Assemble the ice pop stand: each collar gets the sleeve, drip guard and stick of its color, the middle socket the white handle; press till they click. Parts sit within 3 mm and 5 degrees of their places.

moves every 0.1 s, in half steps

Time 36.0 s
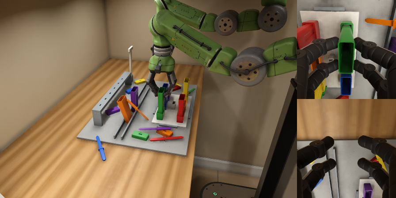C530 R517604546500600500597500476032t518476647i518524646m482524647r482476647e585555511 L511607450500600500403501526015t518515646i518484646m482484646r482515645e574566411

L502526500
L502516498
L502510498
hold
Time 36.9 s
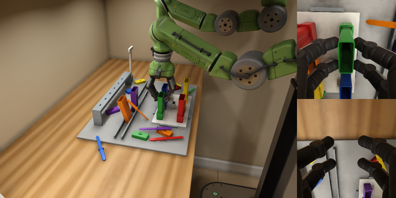C530 R517604546500600500597500476032t518476647i518524646m482524647r482476647e585555511 L511611451500600500403500526018t518516646i518482646m482483646r482517646e574568410

Lt500502500i500498500m500498500r500501500
Lt500502500i500498500m500498500r500502500
Lt500506500i500494500m500494500r500506500
Lt500511500i500489500m500489500r500512500
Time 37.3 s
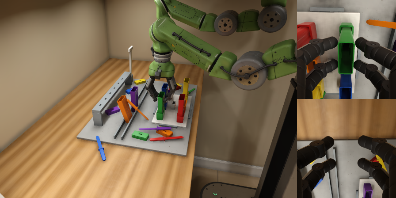C530 R517604546500600500597500476032t518476647i518524646m482524647r482476647e585555511 L511612450500600500403500526026t518521646i518479646m482479646r482520646e574568410

Lt500510500
Lt500507500
Lr500503500
hold
L500494500r500501500
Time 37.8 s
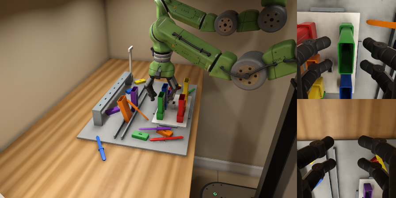C530 R517604546500600500597500476032t518476647i518524646m482524647r482476647e585555511 L511612450500600500403500526043t518530646i518470646m482471646r482529646e574568410

L491472504r500501500
L476452513r500501500
L446456532r500500501
L418474548500498500500
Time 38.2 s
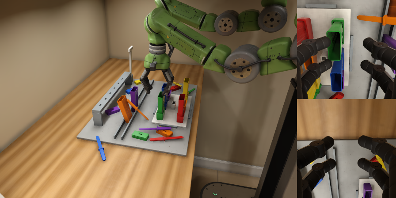C530 R517604546500600500597500476032t518476647i518524646m482524647r482476647e585555511 L505604454500600500403500526043t518530646i518470646m482471646r482530646e567563415

L409488554
L414498549
L434510537
L458516523
